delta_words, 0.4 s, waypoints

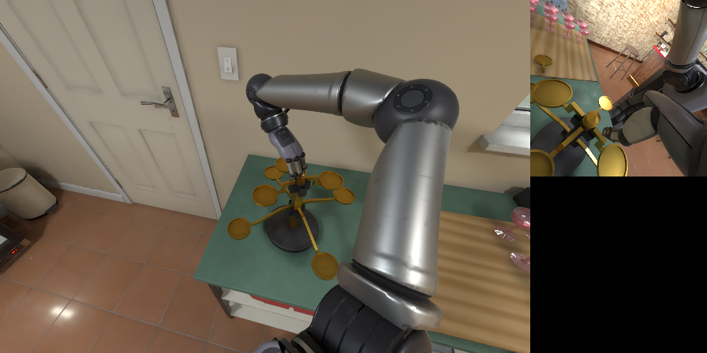R 76 372 388, 16 98 8, 44 0 -90, 23, tips 13 21 105, 18 57 105, 3 57 106, -11 58 102. Base. Head -37 46. Camera 696, 0 72 69, 100 0 0

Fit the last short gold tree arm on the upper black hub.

R right 68 up 7 away 1 cw 33 tipright 2t500500500i500500500m500500500r500500500 B500500500
